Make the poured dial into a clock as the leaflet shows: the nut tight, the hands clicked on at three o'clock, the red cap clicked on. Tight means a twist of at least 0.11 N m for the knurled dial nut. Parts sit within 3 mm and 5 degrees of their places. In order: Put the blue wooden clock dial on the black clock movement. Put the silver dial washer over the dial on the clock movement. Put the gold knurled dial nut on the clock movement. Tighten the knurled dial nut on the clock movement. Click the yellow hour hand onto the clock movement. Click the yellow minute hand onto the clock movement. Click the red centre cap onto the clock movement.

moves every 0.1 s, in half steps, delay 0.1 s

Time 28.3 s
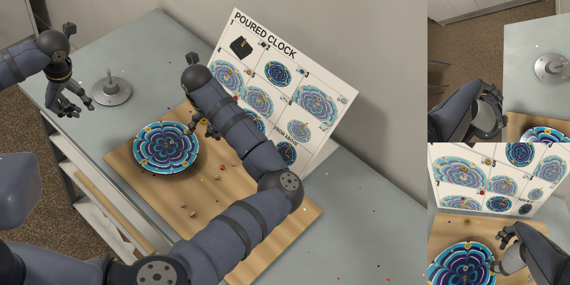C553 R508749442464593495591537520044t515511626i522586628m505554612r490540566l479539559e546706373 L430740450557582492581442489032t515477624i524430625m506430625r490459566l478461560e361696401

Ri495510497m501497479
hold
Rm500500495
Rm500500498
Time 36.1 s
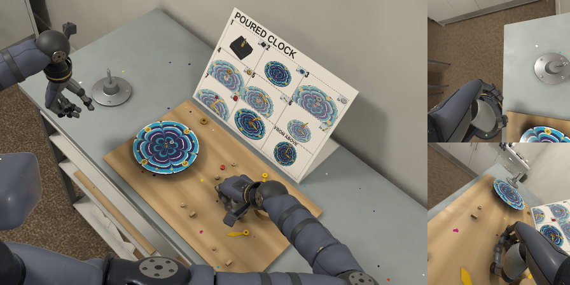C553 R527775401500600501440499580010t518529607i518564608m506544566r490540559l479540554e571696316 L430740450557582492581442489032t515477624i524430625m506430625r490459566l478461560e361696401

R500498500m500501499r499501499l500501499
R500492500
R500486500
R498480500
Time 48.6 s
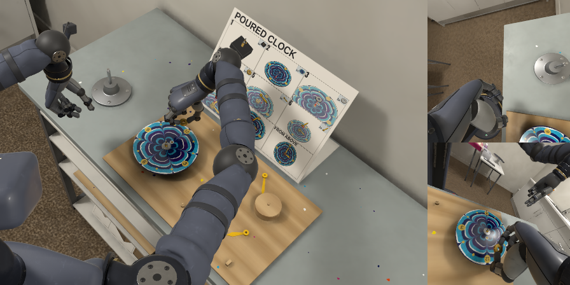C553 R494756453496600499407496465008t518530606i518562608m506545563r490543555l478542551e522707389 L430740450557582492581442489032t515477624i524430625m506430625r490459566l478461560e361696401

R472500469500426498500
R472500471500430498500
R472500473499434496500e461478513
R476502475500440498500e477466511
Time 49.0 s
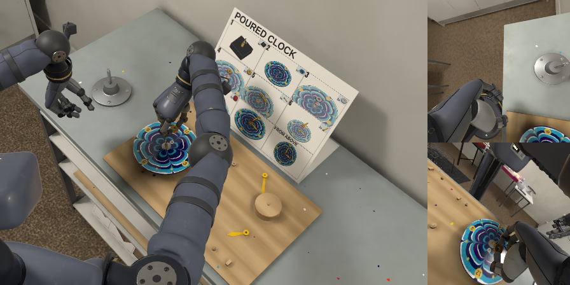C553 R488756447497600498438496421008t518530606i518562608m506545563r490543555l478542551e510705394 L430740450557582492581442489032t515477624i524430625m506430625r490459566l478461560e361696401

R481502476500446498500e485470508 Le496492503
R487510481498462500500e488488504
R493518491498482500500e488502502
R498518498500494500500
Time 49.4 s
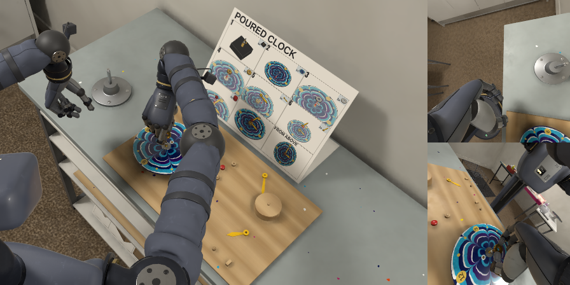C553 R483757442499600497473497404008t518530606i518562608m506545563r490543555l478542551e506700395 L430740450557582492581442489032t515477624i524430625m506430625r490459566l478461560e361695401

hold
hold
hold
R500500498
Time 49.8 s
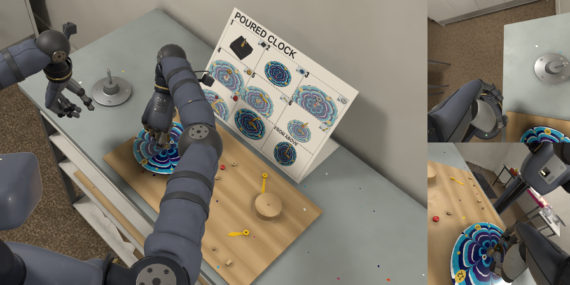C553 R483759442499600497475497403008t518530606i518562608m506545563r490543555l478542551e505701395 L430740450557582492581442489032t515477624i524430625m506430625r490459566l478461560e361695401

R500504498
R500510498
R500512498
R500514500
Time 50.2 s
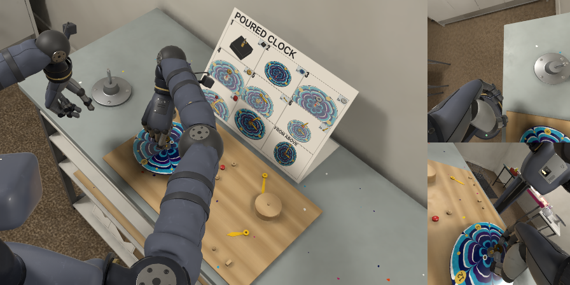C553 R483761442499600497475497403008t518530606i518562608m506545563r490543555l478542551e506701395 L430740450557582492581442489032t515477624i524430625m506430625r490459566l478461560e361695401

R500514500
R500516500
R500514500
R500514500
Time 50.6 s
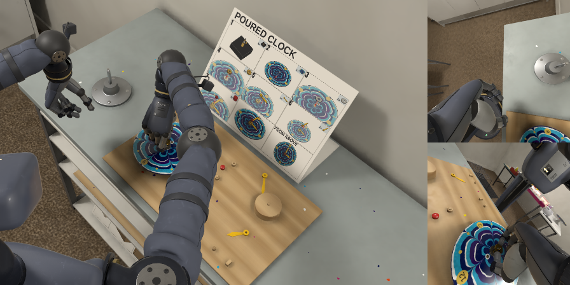C553 R483764442499600497475497403008t518530606i518562608m506545563r490543555l478542551e505703395 L430740450557582492581442489032t515477624i524430625m506430625r490459566l478461560e361695401

R500512500
R500508500
hold
hold
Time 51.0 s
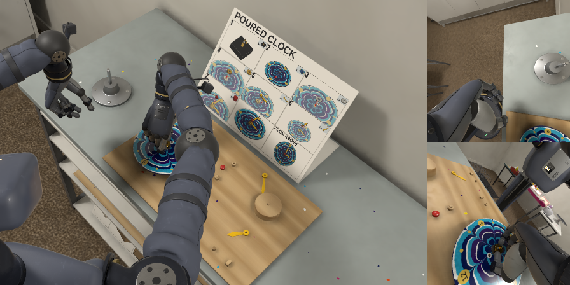C553 R483766442499600497475497403008t518530606i518562608m506545563r490543555l478542551e504704395 L430740450557582492581442489032t515477624i524430625m506430625r490459566l478461560e361695401

R500504502500532500500t498503498i502492496
R501506504500566500500
R503506504500590500500e593506472
R504504503500604500500
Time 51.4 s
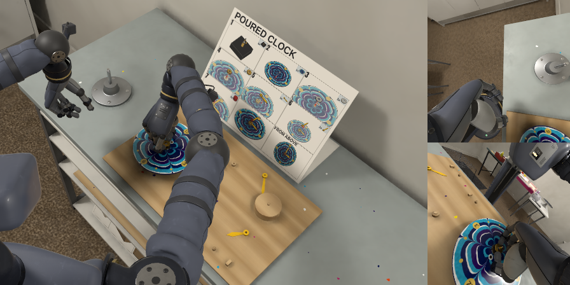C553 R483766442498600498439497421008t517531606i519563608m506545563r490543555l478542551e515705392 L430740449557582492581442489032t515477624i524430625m506430625r490459566l478461560e361695401

R504504503500612502500e629504439
R504504501500614502500
R504504501500614502500e609492427
R504504499501610504500
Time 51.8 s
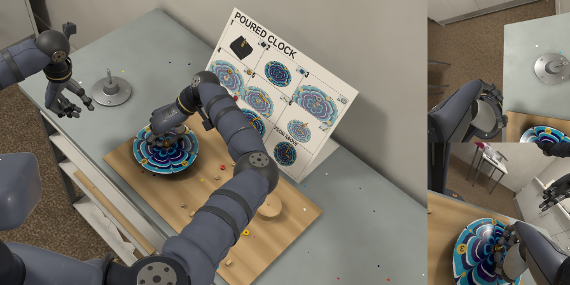C553 R484766443498600500402498481008t517531606i519563608m506545563r490543555l478542551e534705382 L430740450557582492581442489032t515477624i524430625m506430625r490459566l478461560e361695401

R502502500501598504500
R502504500500584502500e547464457
R502504500500576502500
R502504500500566502500
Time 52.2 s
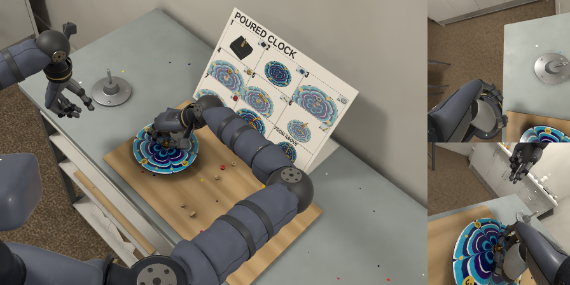C553 R484766443498600502412497547008t517531606i519563608m506545563r490543555l478542551e549700370 L430739450557582492581442489032t515477624i524430625m506430625r490459566l478461560e361695401

R502504500500558502500e509460493
R502504498500554500500e500456500
R502504498500552500500t501503499
R500504498500556500500
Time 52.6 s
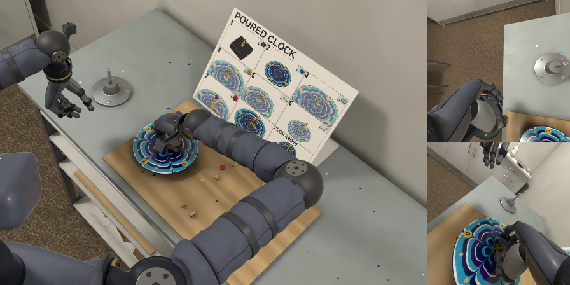C553 R484766443498600503440497580008t516531606i519563608m506545563r490543555l478542551e552691368 L430740450557582492581442489032t515477624i524430625m506430625r490459566l478461560e361695401

R500504498500562500500e495508507
R500504498500566500500
R500504498500574500500
R500504498500592500500e465520537
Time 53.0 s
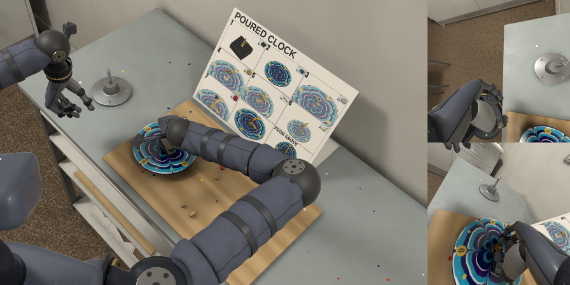C553 R485766443499600503482496598008t517531606i519562608m506545563r490543555l478542551e551692369 L430740450557582492581442489032t515477624i524430625m506430625r490459566l478461560e361695401

R500504498500606500500
R500502498500612498500e430514562
R500502498498606498500
R498502498498594498500
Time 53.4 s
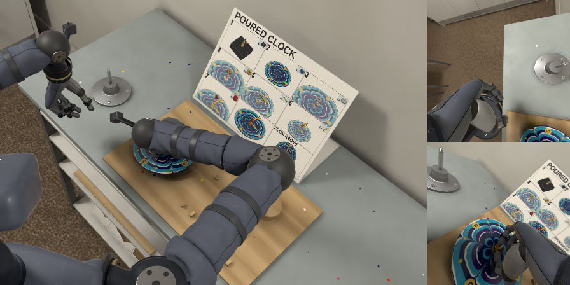C553 R485766442501600503555496584008t517530607i519562608m506545563r490543555l478542551e540696379 L430740450557582492581442489032t515477624i524430625m506430625r490459566l478461560e361695401

R498502498500568498500
R500502498500534498500
hold
hold
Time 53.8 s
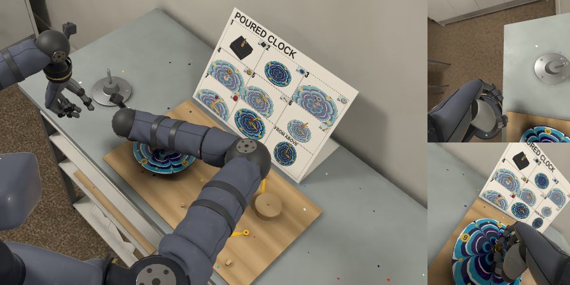C553 R485766442503600503583496555008t517530607i519562608m506545563r490543555l478542551e530699386 L430740450557582492581442489032t515477624i524430625m506430625r490459566l478461560e361695401

R500504500i500494497
R500504500498494500500t500501499i500497499e502492500
R502504500498466500500t500499500i500501500
R502504502500436500500t500497500i501502500
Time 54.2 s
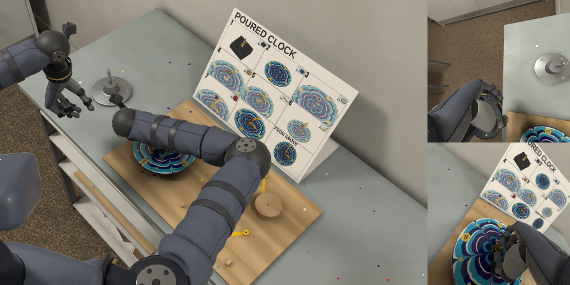C553 R484766442503600502581497559008t518530606i518562608m506545563r490543555l478542551e529699386 L430740450557582492581442489032t515477624i524430625m506430625r490459566l478461560e361695401

R502502502500412500500t499496500i500503500e569480455
R502500502500396500500t499496500i500503500
R500498500500388500500e574480438
R500496500500390500500t500500501i499502499m500499505r500499502l500499501
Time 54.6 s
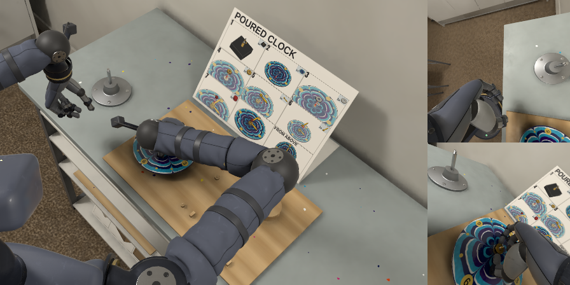C553 R485767442501600503526497596015t517526606i518566608m506545563r490543555l478542551e542696378 L430740450557582492581442489032t515477624i524430625m506430625r490459566l478461560e361695401

R500498500502406502500t500501500m500498507r500498506l501498505e537474461 Le500500500
R500498502502424502500i499501500m500499508r500498504l501498504
R498498502500434502500m500500506r500499507l500500504
R498498502500440502500m500501504r500499505l500499504
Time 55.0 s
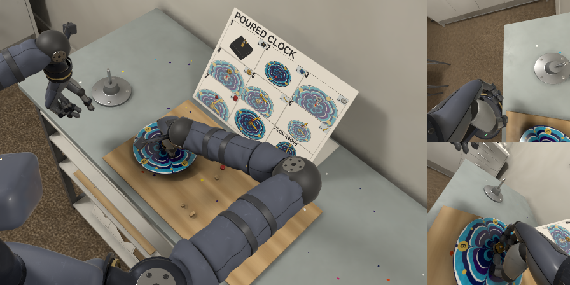C553 R484767442499600503462497592014t517526606i517568608m506543571r490541560l478540555e551690369 L430740450557582492581442489032t515477624i524430625m506430625r490459566l478461560e361695401

R500498502500446502500r500499504l501499504
R501498504502450500500m500500501r500500502
R500498502502450500500m500500501
R500500500500448500500
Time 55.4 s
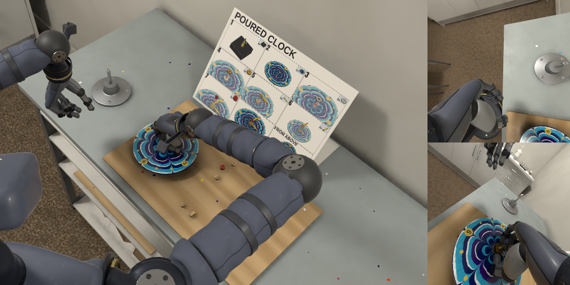C553 R484767443498600503429497571015t517526606i517568608m506544574r490540566l479539559e550688369 L430740450557582492581442489032t515477624i524430625m506430625r490459566l478461560e361695401

R498500500500440500500
R496500501500430500500
R496500501500422500500
R498500500500408500500
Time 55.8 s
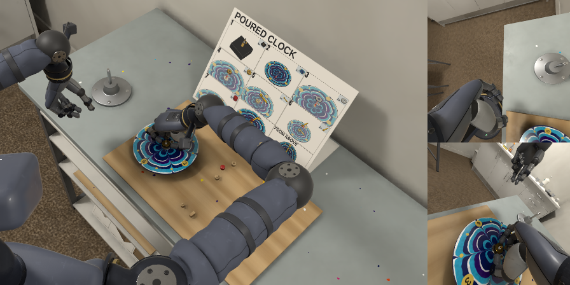C553 R484767443497600501405497531015t517526606i517568608m506544574r490541566l479539559e549698371 L430740450557582492581442489032t515477624i524430625m506430625r490459566l478461560e361695401

R498500498500396500500e422526563
R496500499500390500500
R496500501500388498500e380504572
R498502498499388496500
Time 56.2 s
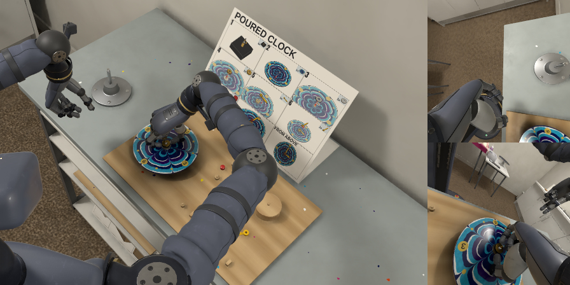C553 R483767443496600499410496457015t517526606i517568608m506544574r490541566l479539559e533704383 L430740450557582492581442489032t515477624i524430625m506430625r490459566l478461560e361695401

R498498498501392496500
R500498498499404496500
R502498498499422496500
R502498500499456496500
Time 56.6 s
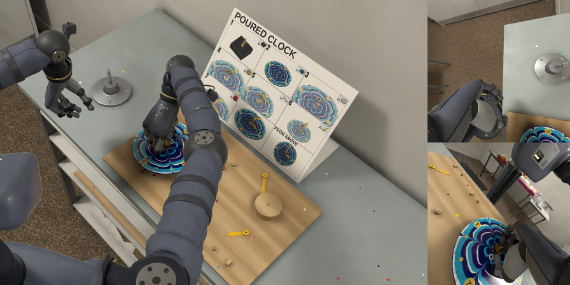C553 R483767442497600496463496407015t517526606i517568608m506544574r490541566l479539559e508705394 L430740450557582492581442489032t515477624i524430625m506430625r490459566l478461560e361695401

hold
R502500500502498498500
R502500500
hold
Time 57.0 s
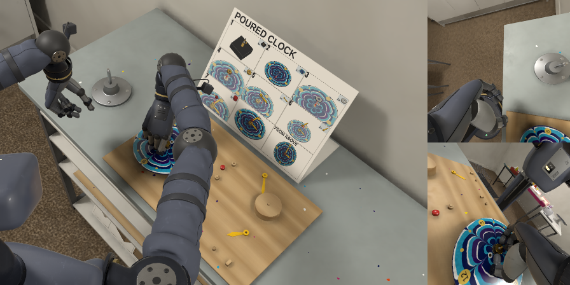C553 R483767442499600497475497403015t517526606i517568608m506544574r490541566l479539559e503704395 L430740450557582492581442489032t515477624i524430625m506430625r490459566l478461560e361695401

Rt501505500i501495500
hold
Ri500495500
Rt499497500i500495500
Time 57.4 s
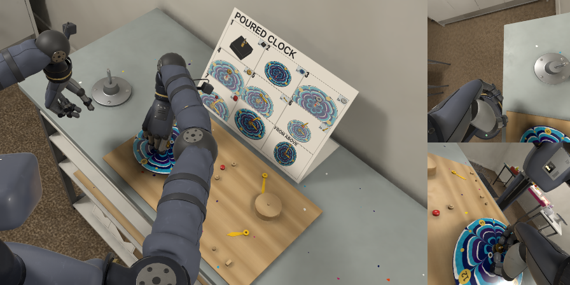C553 R483767442499600497475497403009t518530607i518564608m506544574r490541566l479539559e503704395 L430740450557582492581442489032t515477624i524430625m506430625r490459566l478461560e361695401

Rt499499499i500498499
Rt500503498i501496497m500500498r500500498l500501498
Rt501506498i501495497m500500497r500500497l501500497
Ri501495497m500500497r500500497l501500497
R500500500500506500500t500505498i501493497m500500497r500500497l501501498
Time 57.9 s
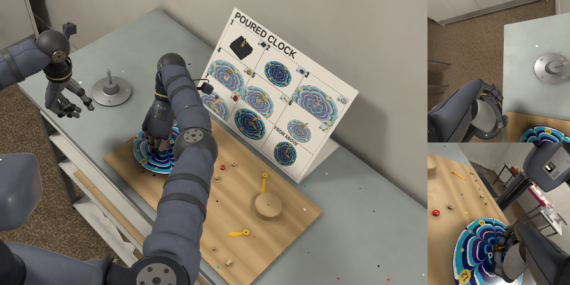C553 R483767442499600497475497403008t517530606i518562608m506544572r490541564l479539557e503704395 L430740450557582492581442489032t515477624i524430625m506430625r490459566l478461560e361695401

R500500500500534500500m500500497r500500497l500500498e528494496
R502500502500566500500m500500497l500500498
R502500502500592500500m500500497r500500497l500500498
R502500502500606502500e623500455
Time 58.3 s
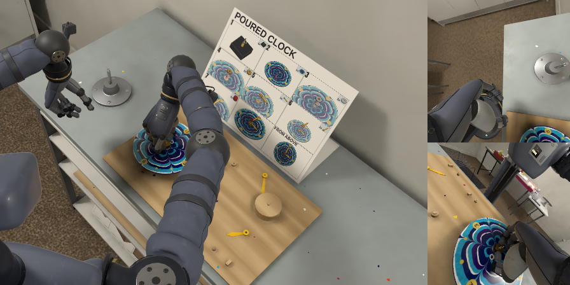C553 R483767442499600497445497417007t517531606i518562607m506544568r490540560l479539554e509704394 L430740450557582492581442489032t515477624i524430625m506430625r490459566l478461560e361695401

R502498502500610502500i501493498m500500497r500501497l500501498
R504498501500612502500
R504500501502612502500e611488423
R502498500502608502500m500501498r500501499l500501499
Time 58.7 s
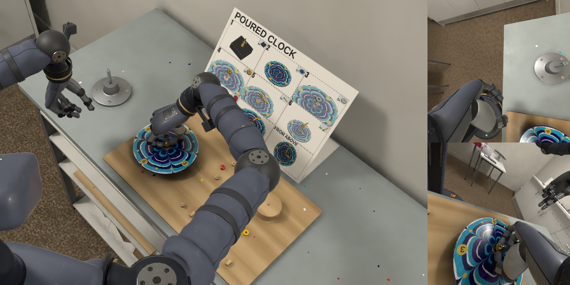C553 R484767443498600499401498483007t517531606i518562608m506544565r490541557l478540552e535704383 L430740450557582492581442489032t515477624i524430625m506430625r490459566l478461560e361695401

R502498500502596502500e565468445
R502500500502582502500e542456464
R502500500502572502500r500501499
R502500500502562502500
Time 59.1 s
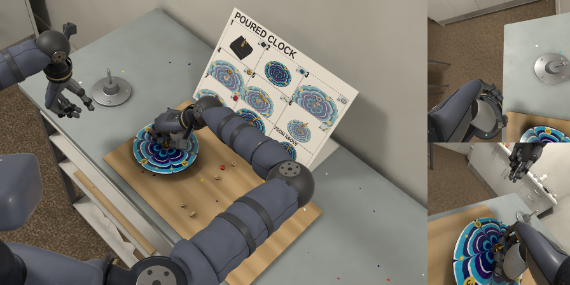C553 R484767443498600501413498548007t517531606i518562608m506545563r490542557l478541551e549697371 L430740450557582492581442489032t515477624i524430625m506430625r490459566l478461560e361695401

R502500500500554502500e500448498
R502500498498548500500e498462500
R500500498498548500500e502492498
R500502498500554500500e505520495
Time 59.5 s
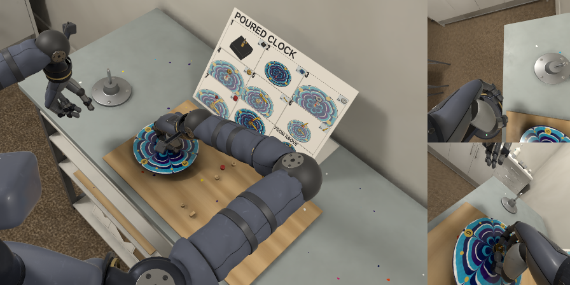C553 R484767443498600502438497578007t517531606i518562608m506545563r490543556l478541551e550687369 L430740450557582492581442489032t515477624i524430625m506430625r490459566l478461560e361695401

R500500498500564500500
R502500500500570500500
R500500500502580500500
R500500500502596500500
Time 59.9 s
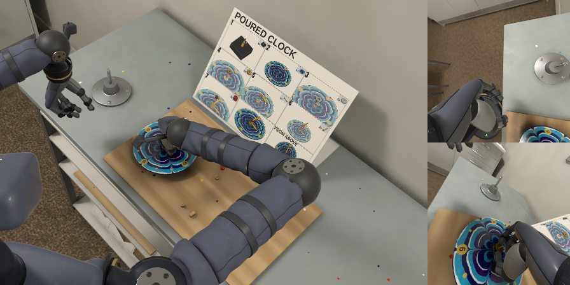C553 R485767442499600503481497598007t517531606i518562608m506545563r490543556l478541551e551692369 L430740450557582492581442489032t515477624i524430625m506430625r490459566l478461560e361695401

R500500500500606500500e445516554
R500500500500610500500
R500500500500606498500
R498500498498594498500e426516550
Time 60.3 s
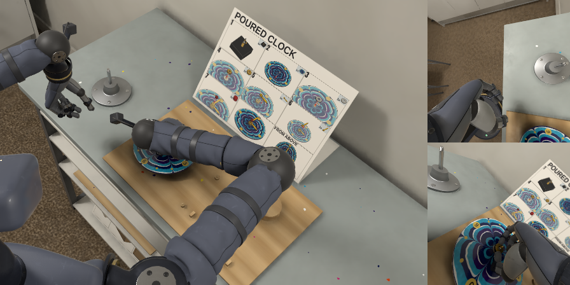C553 R485767442501600504555496584007t517531606i518562608m506545563r490543556l478541551e540696379 L430740450557582492581442489032t515477624i524430625m506430625r490459566l478461560e361695401

R500500498498568498500
R500500500498534498500
hold
R502500500500502500500
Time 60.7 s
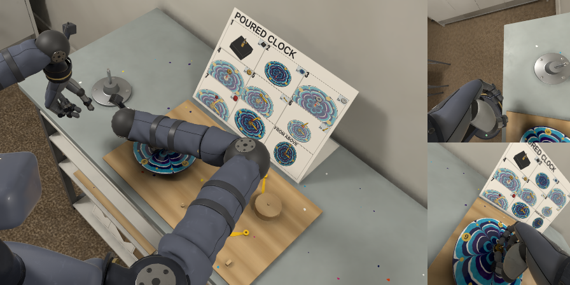C553 R484767442503600502583496555007t517531606i518562608m506545563r490543556l478541551e529699386 L430740450557582492581442489032t515477624i524430625m506430625r490459566l478461560e361695401

hold
R500500500
Rt500502499i501496498
R500500500500498500500t500501500i500499500
R502500500500484500500t500499500i500501500
